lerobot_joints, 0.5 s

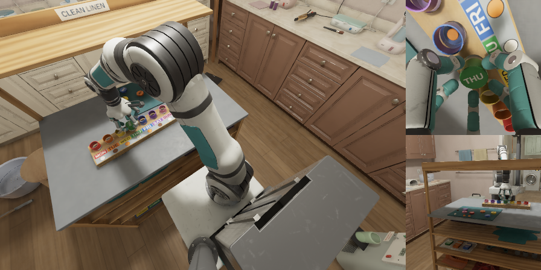R joints -21 23 101 0 55 -78, 563 190 78, 2 1 -100, -15 99 0, 48, tips 0 -33 146, 31 -10 146, 18 26 146, -19 26 146, -30 -10 146. Torso joints 585. Base. Camera -2 148 676, 43 -30 -85, -58 -82 0
{"j1.pos": -20.6, "j2.pos": 22.7, "j3.pos": 101.1, "j4.pos": 0.0, "j5.pos": 54.8, "j6.pos": -77.9, "grip.pos": 31, "thumb_x.pos": 0.0, "thumb_y.pos": -33.0, "thumb_z.pos": 146.3, "index_x.pos": 31.1, "index_y.pos": -10.3, "index_z.pos": 146.0, "middle_x.pos": 18.4, "middle_y.pos": 26.1, "middle_z.pos": 146.2, "ring_x.pos": -18.5, "ring_y.pos": 25.6, "ring_z.pos": 146.4, "little_x.pos": -29.6, "little_y.pos": -9.9, "little_z.pos": 146.1, "t1.pos": 585.0, "forward.pos": 0.0, "left.pos": 0.0, "turn_left.pos": 0.0}

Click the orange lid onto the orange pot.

{"j1.pos": -18.8, "j2.pos": 23.5, "j3.pos": 97.2, "j4.pos": -2.3, "j5.pos": 56.3, "j6.pos": -67.2, "grip.pos": 35, "thumb_x.pos": 0.0, "thumb_y.pos": -35.5, "thumb_z.pos": 146.3, "index_x.pos": 33.6, "index_y.pos": -10.9, "index_z.pos": 146.0, "middle_x.pos": 20.5, "middle_y.pos": 29.2, "middle_z.pos": 146.1, "ring_x.pos": -20.8, "ring_y.pos": 29.1, "ring_z.pos": 146.4, "little_x.pos": -33.3, "little_y.pos": -11.0, "little_z.pos": 146.0, "t1.pos": 585.0, "forward.pos": 0.0, "left.pos": 0.0, "turn_left.pos": 0.0}
